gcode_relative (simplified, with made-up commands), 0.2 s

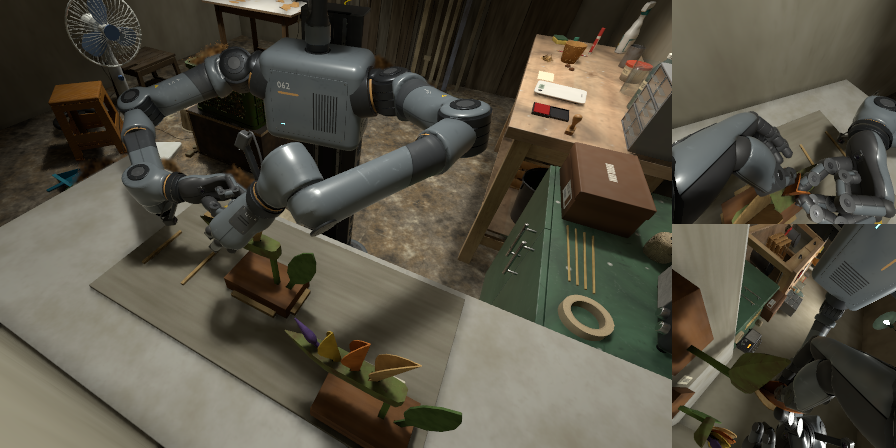R 516 -6 215, 49 87 -4, -87 49 3, 0, tips 16 40 123, 24 51 125, 6 53 124, -14 42 56. L 564 -5 228, -49 -47 -74, -86 39 32, 14, tips 17 -32 123, 25 -62 125, 6 -62 124, -13 -40 67. Base. Camera 935 305 691, -68 -18 -71, -29 96 4

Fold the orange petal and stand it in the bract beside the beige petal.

T1 G91 G1 X0.2 Y0.2 Z-4.2
T2 G91 G1 X0.0 Y0.0 Z0.0 A0.0 B0.0 C0.0 S14.2
